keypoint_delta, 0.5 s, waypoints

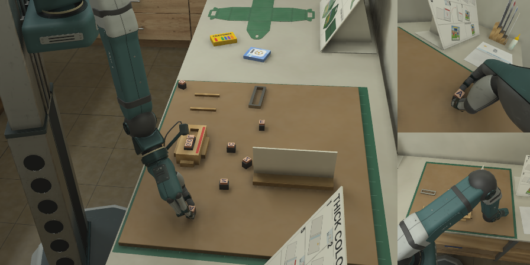R -75 924 944, 43 90 2, 4 0 -100, 12, tips 16 26 125, 15 64 125, 6 44 72. Base. Camera 960, -4 59 80, 100 6 0

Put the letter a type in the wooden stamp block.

R535490495427521503444521515t499502500i500498500m500500501
